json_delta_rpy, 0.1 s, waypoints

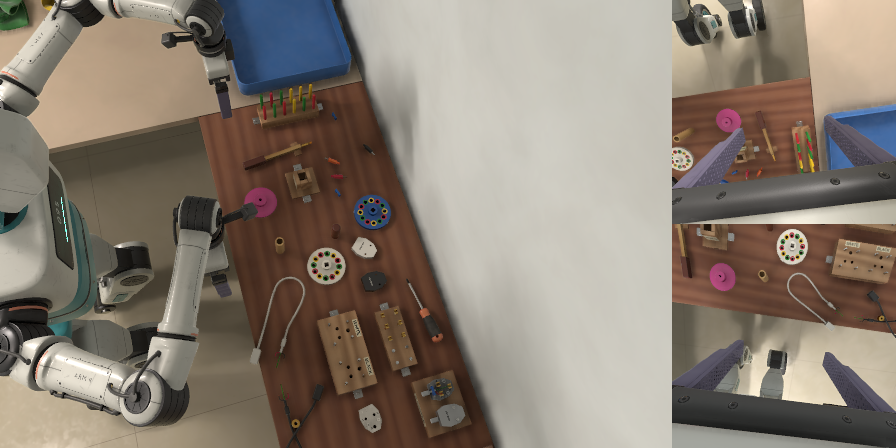R 416 -140 292, 0 0 -100, 0 -100 0, 128. L 511 292 255, 0 0 -100, 0 100 0, 128. Base. Camera 473 -552 1514, 16 33 -93, 96 -28 6

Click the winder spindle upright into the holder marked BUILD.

{"right": {"position": {"x": 0.7, "y": -0.2, "z": -0.9}, "rotation": {"roll": 0.0, "pitch": 0.1, "yaw": 0.0}}, "left": {"position": {"x": 0.5, "y": 0.1, "z": -0.6}, "rotation": {"roll": 0.0, "pitch": 0.1, "yaw": 0.0}}, "base": {"forward": 55.8, "left": -0.7, "turn_left": -1.9}}
